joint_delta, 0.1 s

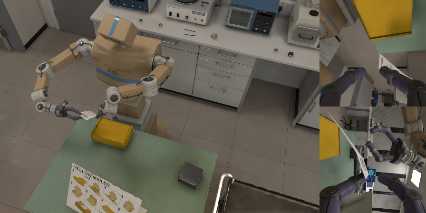R joints 68 45 -68 76 -36 59 50, 462 -129 1109, -5 100 -3, -4 3 100, 17, tips 0 -17 146, 0 16 146. L joints 111 2 -100 61 -68 54 -32, 391 -22 1101, -33 -49 -81, 93 -31 -19, 22, tips 0 20 146, 0 -19 146. Torso joints 524. Base. Camera 1280 609 2506, -58 -17 -79, -30 96 1

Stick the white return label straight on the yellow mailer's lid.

R500500501501500499500499i500500500 L500501501501500499500501t500500500i500500500 B497501514
